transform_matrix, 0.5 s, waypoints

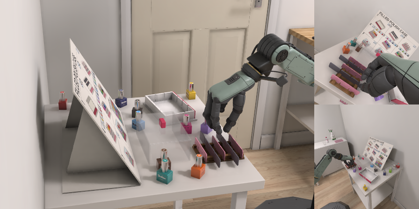R 470 128 57, 7 0 -100, 100 -1 7, 8, tips 20 43 149, 31 69 150, 8 70 150, -13 48 80. Base. Camera 916 1152 632, -22 -88 -42, -97 23 2
matrix: 0.007 0.998 0.069 0.470 1.000 -0.007 0.000 0.128 0.000 0.069 -0.998 0.057; gripper: 0.008; thumb: 0.020 0.043 0.149; index: 0.031 0.069 0.150; middle: 0.008 0.070 0.150; ring: -0.013 0.048 0.080
base: 0.000 0.000 0.000

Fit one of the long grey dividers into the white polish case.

matrix: 0.007 0.997 0.070 0.472 1.000 -0.007 0.001 0.128 0.001 0.070 -0.998 0.034; gripper: 0.007; index: 0.031 0.070 0.150; middle: 0.008 0.069 0.150; ring: -0.013 0.049 0.080
